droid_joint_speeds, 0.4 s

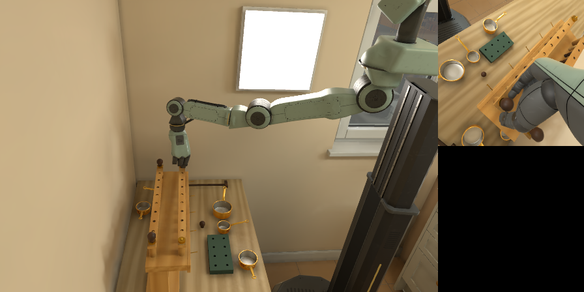R joints 9 65 28 10 -98 -118, 779 -107 351, 16 -41 -90, -30 85 -44, 19, tips 19 30 149, 20 83 150, 8 52 90, -13 48 80. Torso joints 833. Base. Camera 571 1096 1147, 3 -86 -51, -100 -7 5

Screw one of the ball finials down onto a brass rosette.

[-0.04, -0.12, 0.26, -0.19, -0.32, -1.41, 0.84, 0.000, 0.000, 0.000, 0.000, -0.004, 0.000, 0.000, 0.000, 0.000, 0.000, 0.000, 0.000, 0.000, 0.000, 0.000, 0.000]
